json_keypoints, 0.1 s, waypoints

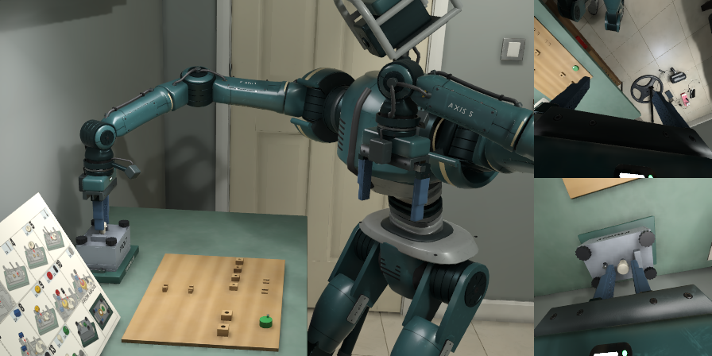R 560 -398 118, 0 -1 -100, 63 77 -1, 28. L 308 248 314, 0 0 -100, 0 100 0, 110. Base. Camera 1094 943 671, -58 -76 -30, -80 59 3
{"right": {"points": [559.7, -395.9, 237.9, 544.4, -416.3, 118.1, 575.0, -379.0, 117.6]}, "left": {"points": [307.8, 248.5, 434.2, 307.7, 313.5, 314.1, 307.8, 183.5, 314.2]}, "base": [0.0, 0.0, 0.000]}

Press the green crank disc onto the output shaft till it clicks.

{"right": {"points": [556.2, -386.9, 252.9, 540.9, -406.5, 133.0, 571.2, -368.9, 132.7]}, "left": {"points": [308.1, 248.5, 433.6, 308.0, 313.4, 313.6, 308.1, 183.4, 313.6]}, "base": [-0.1, -0.2, 0.000]}
